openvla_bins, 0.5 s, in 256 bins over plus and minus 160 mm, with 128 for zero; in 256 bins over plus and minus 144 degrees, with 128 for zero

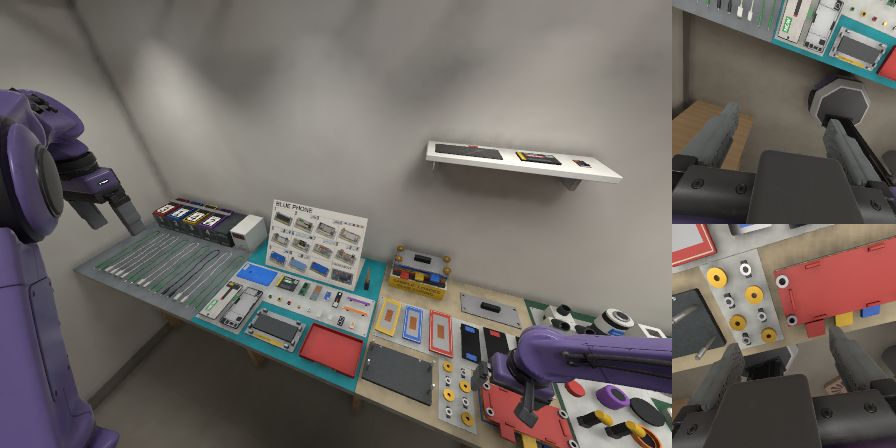R 386 400 529, 2 81 59, 91 23 -34, 94. L -479 2 490, 0 80 60, 98 13 -17, 94. Base. Camera 765, 0 -80 -60

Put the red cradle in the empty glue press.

143 164 116 128 126 128 255 128 128 128 128 128 128 255 128 128 128
